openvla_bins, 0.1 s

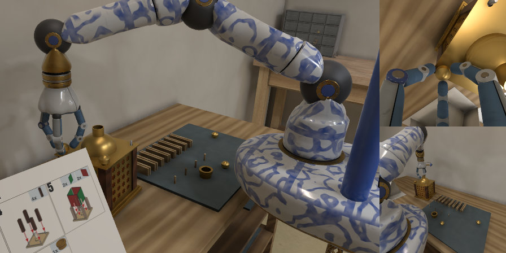R -302 44 808, -7 92 40, 93 20 -30, 29, tips 0 -22 146, 20 11 147, -19 11 146. Base. Camera 542, 6 -92 -39

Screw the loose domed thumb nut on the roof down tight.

128 128 128 128 130 129 48 128 129 128 126 127 128 130 127 128 128 128 128
